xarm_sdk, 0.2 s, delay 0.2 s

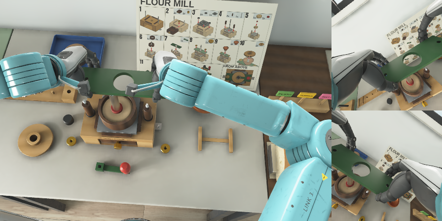R 479 -87 288, 0 21 -98, 100 1 0, 62, tips 14 7 125, 23 84 126, 6 84 125. L 477 74 291, 1 -21 -98, -100 -2 -1, 62, tips 15 -8 125, 24 -85 125, 6 -85 125. Base. Camera 119 -123 918, 42 1 -91, 6 -100 2
right.set_servo_cartesian([479.5, -87.0, 287.6, -179.9, -12.1, 90.8])
right.set_gripper_position(549)
right.move_thumb(14.2, 6.7, 124.8)
right.move_index(23.3, 83.7, 125.5)
right.move_middle(5.9, 83.6, 125.2)
left.set_servo_cartesian([476.9, 73.8, 290.5, -179.7, -12.0, -89.1])
left.set_gripper_position(548)
left.move_thumb(15.3, -8.2, 124.5)
left.move_index(24.0, -84.9, 125.2)
left.move_middle(6.4, -85.3, 125.1)
base.move(0.0, 0.0, 0.0)

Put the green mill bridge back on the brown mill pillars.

right.set_servo_cartesian([482.3, -50.4, 226.0, -180.0, -12.3, 90.9])
right.set_gripper_position(417)
right.move_thumb(16.3, 36.5, 120.8)
right.move_index(22.5, 69.2, 124.3)
right.move_middle(5.7, 68.7, 121.9)
left.set_servo_cartesian([480.0, 109.5, 229.7, -179.7, -12.0, -89.2])
left.set_gripper_position(416)
left.move_thumb(18.0, -39.2, 119.5)
left.move_index(22.9, -68.3, 123.4)
left.move_middle(5.5, -70.8, 122.3)
base.move(-0.1, 0.0, 0.0)
